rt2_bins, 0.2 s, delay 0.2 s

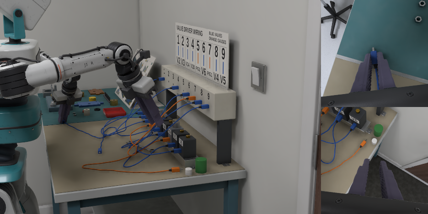R 512 -372 220, 44 25 -86, 49 -87 0, 23. L 205 461 18, -22 40 -89, 88 48 0, 13. Base. Camera 264 -1794 626, 18 95 -24, 98 -19 -2

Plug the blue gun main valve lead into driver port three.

0 128 128 128 128 128 128 209 139 131 142 128 128 108 255 128 128 128
